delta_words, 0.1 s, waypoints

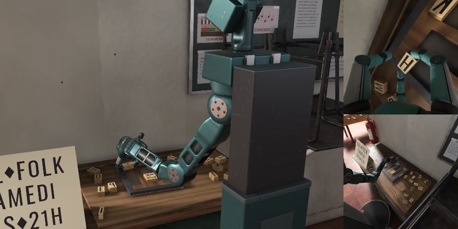R -207 699 1620, -12 79 60, 34 60 -72, 51, tips 0 -32 151, 30 18 153, -30 17 153. Base. Camera 765, 0 28 96, 100 -1 0

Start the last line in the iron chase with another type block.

R right 1 down 3 away 2 tipnear 1 tipleft 4 close 14t500500500i495497498m505497498 B500500500
